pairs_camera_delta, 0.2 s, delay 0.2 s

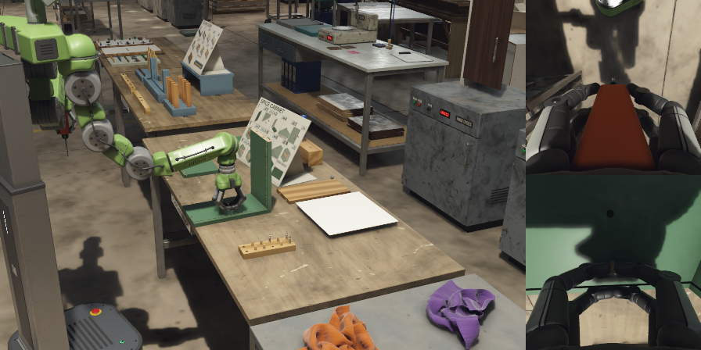R -120 126 2189, 4 93 37, 92 -18 36, 2, tips 19 -10 130, 18 9 130, -18 6 129, -18 -6 129. L -893 -204 2670, 0 92 38, -97 9 -23, 35, tips 19 25 145, 18 -26 146, -18 -25 146, -18 26 146. Base. Camera 988, 0 -92 -39

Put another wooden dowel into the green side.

R: position x=+0 y=+11 z=+4 rotation rx=-0.1 ry=+0.0 rz=+0.0 grip=-2 thumb thumb_x=+0 thumb_y=+15 thumb_z=-10 index index_x=+0 index_y=-23 index_z=-17 middle middle_x=+0 middle_y=-20 middle_z=-15 ring ring_x=+0 ring_y=+20 ring_z=-15 | L: position x=+0 y=-1 z=+0 grip=-15 thumb thumb_x=-1 thumb_y=-32 thumb_z=-15 index index_x=+1 index_y=+43 index_z=-22 middle middle_x=+1 middle_y=+43 middle_z=-24 ring ring_x=+1 ring_y=-43 ring_z=-23 | base forward=+0 left=+0 turn_left=+0.0
